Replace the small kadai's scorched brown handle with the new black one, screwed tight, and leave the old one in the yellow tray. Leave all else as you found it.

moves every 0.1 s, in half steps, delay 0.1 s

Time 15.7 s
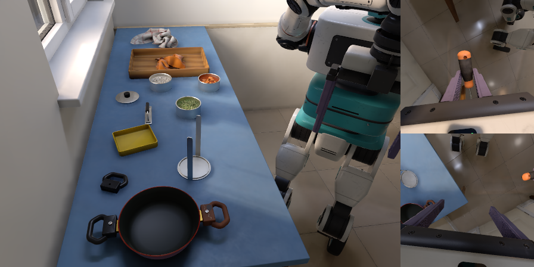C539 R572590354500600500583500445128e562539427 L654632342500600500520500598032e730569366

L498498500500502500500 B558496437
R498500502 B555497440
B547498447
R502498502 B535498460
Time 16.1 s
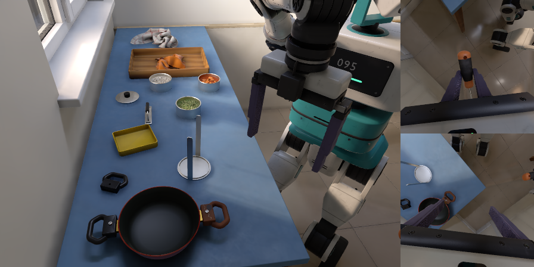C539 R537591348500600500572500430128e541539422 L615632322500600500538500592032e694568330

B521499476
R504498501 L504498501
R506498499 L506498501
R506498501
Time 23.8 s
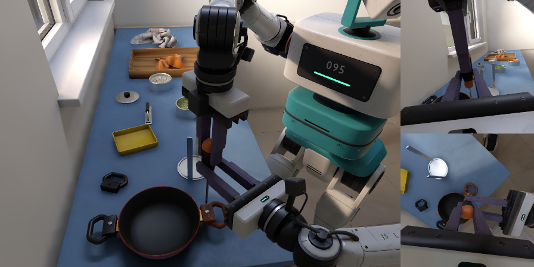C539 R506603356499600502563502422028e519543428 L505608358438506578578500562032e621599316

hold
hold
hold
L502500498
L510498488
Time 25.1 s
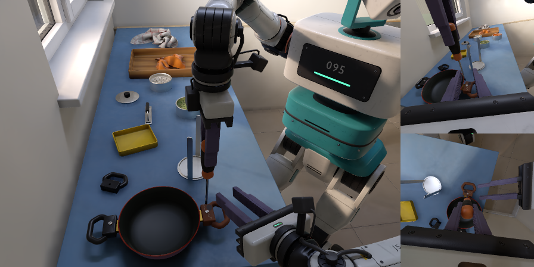C539 R506604356501600501508501400028e520540429 L517627349458539582590505544032e618593316

R498504500500612500500e494502503 L514600518451538477500
R502504500500612500500 L511576514462530483500
R502504500500610500500e494502503 L508550509473520489500
R502502500500610500500 L505526503486510493500
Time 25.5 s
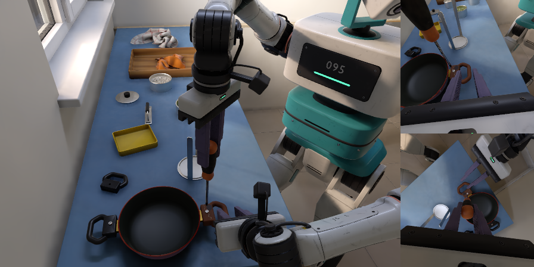C539 R506605356501600500431500427028e519540430 L519646352486567572598501518032e601589324

R500506500500612500500e496502503
R500504498500612500500 L500502500
R502504498500610500500e498502502
R502502500498610500500
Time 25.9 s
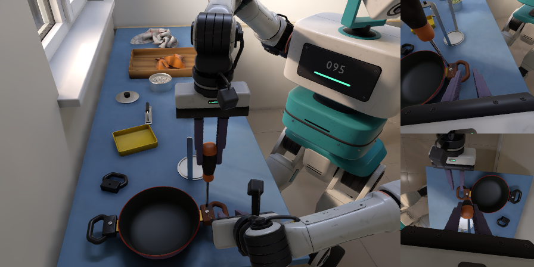C539 R506606356500600500400500502028e519540430 L520648352489571570599500516032e598589327

R500504502500612500500e498500502
R500502500500612500500e498504498
R500506498500610500500
R500504500500604500500e504498497
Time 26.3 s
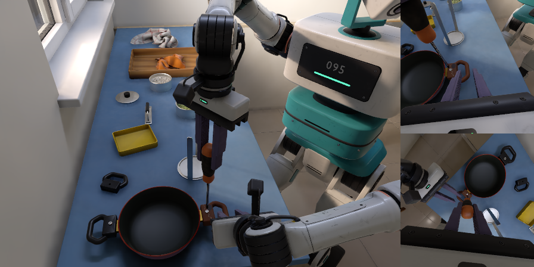C539 R506607356500600499435500576028e518541431 L520648352489571570599500516032e598589327

R502502500500592500500e498504498
R502502500500570500500
R500502500500544500500
R500500500500520500500
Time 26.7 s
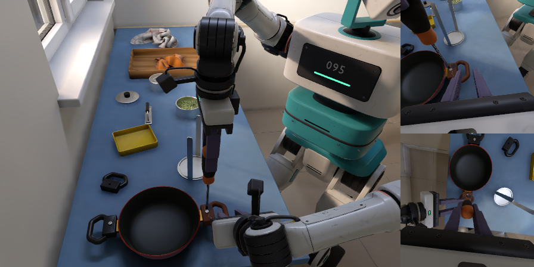C539 R506608356499600500490500599028e519541430 L520648352489570570599500516032e598589327

hold
hold
R500500500500516500500 L501504504
R500500500502536500500 L500508510
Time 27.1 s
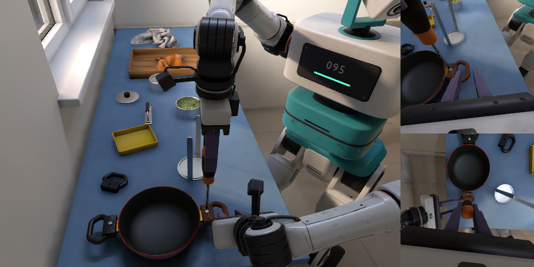C539 R506608356499600500497500600028e519540430 L520648352489570570599500516032e598589327

R502500500502564500500e497508496 L497516517498498500500
R502502500500588500500 L496522523498496500500
R500502502500602500500e496504501 L497526525500496500500
R502502502500604500500 L497524525
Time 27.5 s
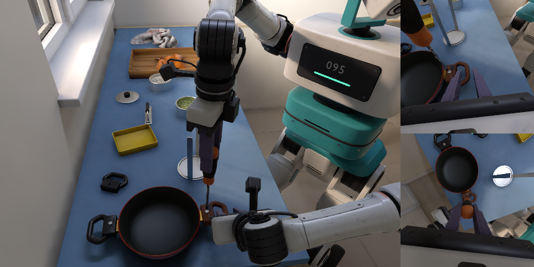C539 R506608356500600500548500587028e519541430 L519652356488571569598500518032e599590326

R500502500500590500500 L496520521
R500500500500570500500 L497514515
R502500500500542500500 L499506506
R502500500500518500500 L500502502500500502468
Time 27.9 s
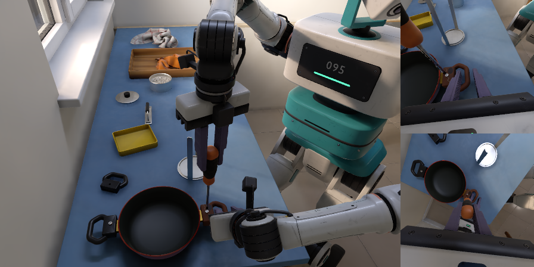C539 R507609356500600500590500544028e520540430 L519656360487571569598500518032e599592326

R500500502500506500500
L500500500500500500500
hold
hold
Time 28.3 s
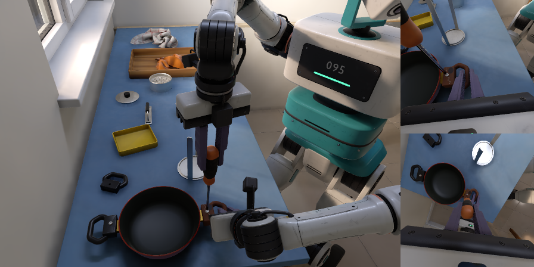C539 R507609356500600500592500540028e520540430 L519656360487571569598500518014e600592326

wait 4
L500500502
L501500504
hold
hold
hold
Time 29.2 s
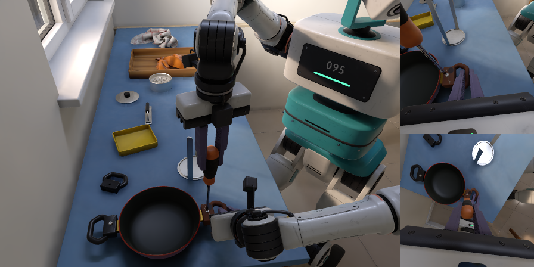C539 R507609356500600500592500540028e520540430 L519656361486571569598500519013e600592326

R500504500
R500508500
R500510500500492500500
R500510500500478500500
R500506500500442500500
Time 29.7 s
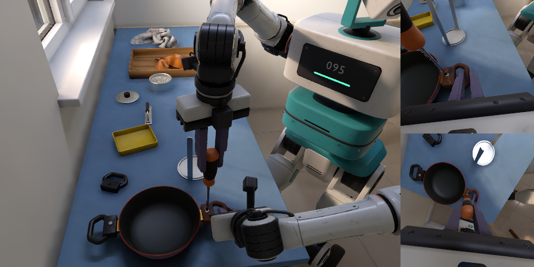C539 R507610356500600501591500542028e520540430 L519656361486571569598500519013e600592326

R500504500500408500500
R500504500500392500500
R498504500500386498500
R498504500500384498500
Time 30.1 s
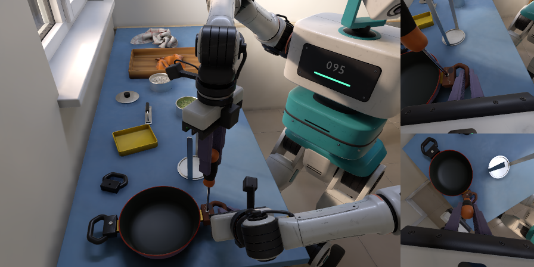C539 R507611356499600501552500586028e517543430 L519656361486571569598500519013e600592326

R500504500500384500500
R500504500500384500500e490510502
R500502498500386500500
R500502500500386500500
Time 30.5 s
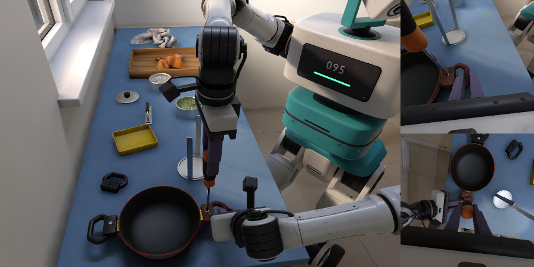C539 R507611356499600501468499595028e514546431 L519656361486571569598500519013e600592326

R500502500498384500500
R498502498498384498500
R498502498500386498500 L500500500500500500500
R500502498500386500500
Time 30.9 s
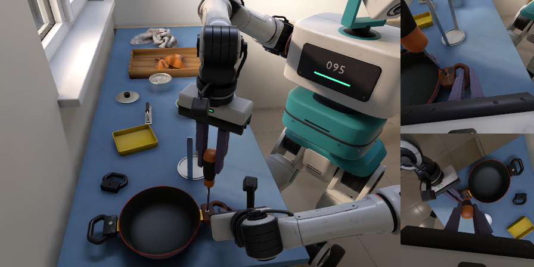C539 R507611356499600500407499537028e512549431 L519656361487571569598500518013e600592326

R500502498498386500500e493508504
R500502498498386498500
R500504498498384498500
R500504498498384500500
